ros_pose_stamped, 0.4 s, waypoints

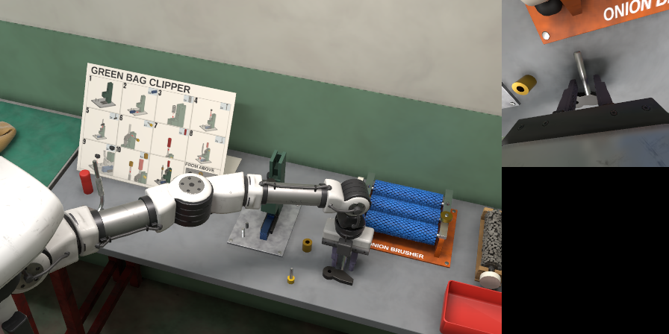R 812 -405 12, -2 -1 -100, 28 -96 0, 31. Base. Camera -159 -794 1291, 60 41 -69, 57 -82 1
pose: {position: {x: 0.8117, y: -0.4049, z: 0.0122}, orientation: {x: 0.990, y: 0.143, z: -0.010, w: 0.002}}
gripper: {position: 0.0309}
base: {forward: 0.0000, left: 0.0000, turn_left: 0.000}

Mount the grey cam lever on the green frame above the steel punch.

pose: {position: {x: 0.8125, y: -0.4046, z: 0.0120}, orientation: {x: 0.990, y: 0.141, z: -0.010, w: 0.000}}
gripper: {position: 0.0000}
